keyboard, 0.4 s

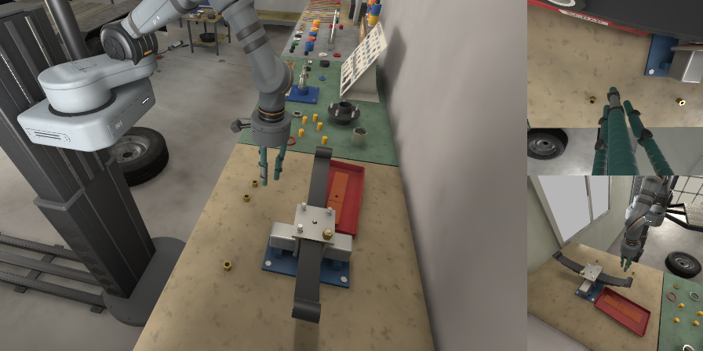R 22 557 602, -1 100 -1, 57 0 -82, 34. Base. Camera 669, 1 68 73, 100 -2 0

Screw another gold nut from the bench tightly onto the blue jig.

> a22 f34 w41 q45
